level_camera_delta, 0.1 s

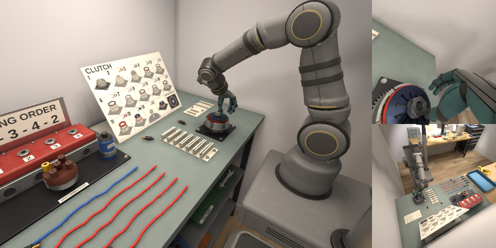R 177 362 718, 0 100 0, 92 0 40, 31, tips 5 19 104, 20 63 105, 6 63 105. Base. Camera 452, 2 51 86, 100 -3 0

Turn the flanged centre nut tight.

R489501499500500500510t506490501i500500500m500500500 B500500500
